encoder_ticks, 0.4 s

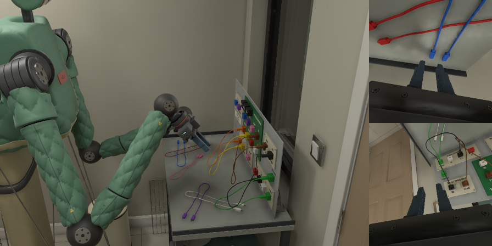R joints 17 27 -11 133 11 -105 34, 683 -300 335, 66 -14 -74, 21 98 0, 24. L joints 7 -7 2 107 -41 -103 69, 663 321 56, 6 54 -84, -99 11 0, 24. Torso joints 913. Base. Camera 501 -1434 983, 8 90 -44, 99 -10 -2
2237,2353,1919,3565,2179,859,2431,24,2126,1971,2071,3260,1583,872,2830,24,913,0,0,2048

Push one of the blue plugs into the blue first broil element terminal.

2237,2352,1919,3565,2178,859,2431,24,2119,1975,2081,3244,1592,894,2838,24,913,0,0,2048
